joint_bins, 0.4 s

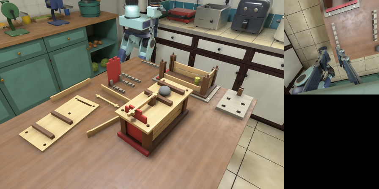R joints -41 30 24 98 -14 56 -20, 289 431 223, -1 0 -100, 100 0 -1, 30. Torso joints 393. Base. Camera 1298 1146 625, -62 -50 -60, -63 77 0

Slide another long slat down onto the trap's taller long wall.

128 128 128 128 128 128 128 55 128 130 107 128
